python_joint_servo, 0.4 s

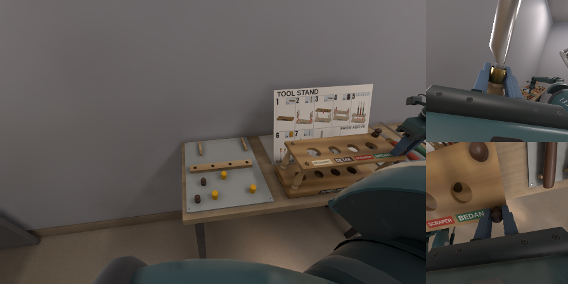R joints 53 106 -75 67 108 -74 -24, 214 -735 133, 2 -1 -100, -29 -96 0, 20. L joints 24 39 47 118 124 -76 -18, 335 344 505, 46 -83 32, -87 -48 1, 26. Torso joints 391. Base. Head -25 42. Camera 105 -33 526, 67 -31 -67, -42 -91 0
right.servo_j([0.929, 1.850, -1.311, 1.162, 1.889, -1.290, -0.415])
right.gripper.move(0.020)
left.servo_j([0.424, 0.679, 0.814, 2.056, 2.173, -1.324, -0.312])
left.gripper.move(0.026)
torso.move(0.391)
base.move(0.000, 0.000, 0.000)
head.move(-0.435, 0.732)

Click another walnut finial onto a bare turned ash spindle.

right.servo_j([0.926, 1.849, -1.304, 1.165, 1.882, -1.300, -0.409])
right.gripper.move(0.036)
left.servo_j([0.428, 0.683, 0.810, 2.057, 2.172, -1.319, -0.308])
left.gripper.move(0.000)
